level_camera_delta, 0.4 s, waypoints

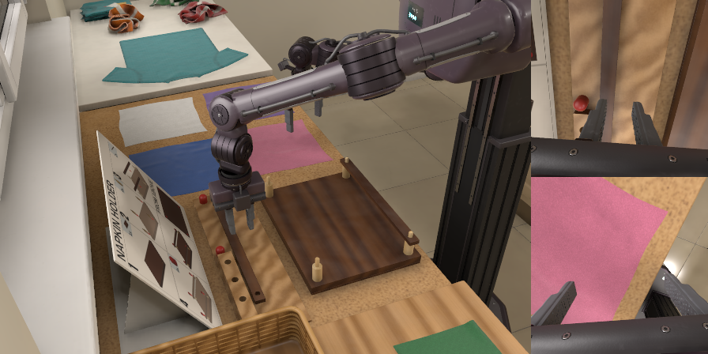R 74 752 1331, 0 100 0, 72 0 69, 110. L -93 754 873, 1 100 0, 95 -1 32, 31. Base. Camera 814, -3 58 81, 100 5 0

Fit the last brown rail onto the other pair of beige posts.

R500500500500500500500 L482509496500500501500 B500500500
